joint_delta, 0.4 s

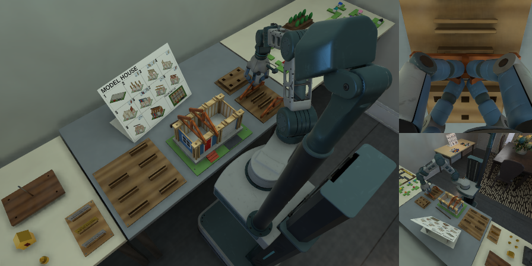R joints 77 -47 28 98 0 54 -76, 451 -364 897, 0 0 -100, 70 72 0, 12, tips 0 -15 156, 15 0 157, 0 16 156, -15 0 156. Torso joints 573. Base. Camera -103 470 1819, 44 -36 -82, -64 -77 0

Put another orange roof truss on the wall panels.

R493455380533498585432488t500509495i484500491m500486492r516500491 B500500500
